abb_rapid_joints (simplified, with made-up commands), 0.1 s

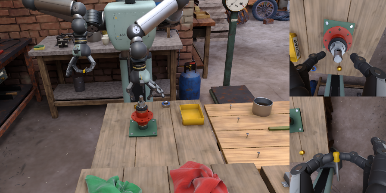R joints 137 55 -120 139 -74 8 -99, 437 -246 1041, 28 0 -96, -1 -100 0, 8, tips 0 -16 128, 23 79 145, 0 9 130, -23 79 145. L joints 118 6 -128 82 -59 32 -101, 588 47 963, 0 0 -100, 4 -100 0, 55, tips 0 38 145, 23 -102 129, 0 -35 146, -23 -102 129. Torso joints 710. Base. Camera 1661 84 1544, -88 -2 -47, 1 100 -5
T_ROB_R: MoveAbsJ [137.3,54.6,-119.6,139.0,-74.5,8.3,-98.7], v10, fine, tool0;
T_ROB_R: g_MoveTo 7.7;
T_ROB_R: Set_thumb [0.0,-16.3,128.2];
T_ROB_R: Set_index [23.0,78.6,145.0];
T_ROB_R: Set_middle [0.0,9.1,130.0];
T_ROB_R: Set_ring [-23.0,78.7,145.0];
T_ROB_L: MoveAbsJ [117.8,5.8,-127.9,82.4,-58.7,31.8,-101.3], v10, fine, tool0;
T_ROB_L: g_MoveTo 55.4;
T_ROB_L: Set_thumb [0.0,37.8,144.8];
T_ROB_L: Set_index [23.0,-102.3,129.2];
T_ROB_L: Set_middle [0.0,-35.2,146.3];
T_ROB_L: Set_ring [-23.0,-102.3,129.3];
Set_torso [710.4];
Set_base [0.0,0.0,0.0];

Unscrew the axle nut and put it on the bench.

T_ROB_R: MoveAbsJ [137.3,54.6,-119.6,139.0,-74.5,8.4,-98.6], v10, fine, tool0;
T_ROB_R: g_MoveTo 0.0;
T_ROB_R: Set_thumb [0.0,-7.2,123.1];
T_ROB_R: Set_index [23.0,78.3,145.1];
T_ROB_R: Set_middle [0.0,-5.3,120.7];
T_ROB_R: Set_ring [-23.0,78.3,145.1];
T_ROB_L: MoveAbsJ [117.3,6.0,-127.4,82.2,-59.4,31.4,-98.7], v20, fine, tool0;
T_ROB_L: g_MoveTo 53.6;
T_ROB_L: Set_thumb [0.0,35.8,144.8];
T_ROB_L: Set_index [23.0,-102.4,129.1];
T_ROB_L: Set_middle [0.0,-34.2,146.3];
T_ROB_L: Set_ring [-23.0,-102.3,129.4];
Set_base [-0.1,0.1,0.0];
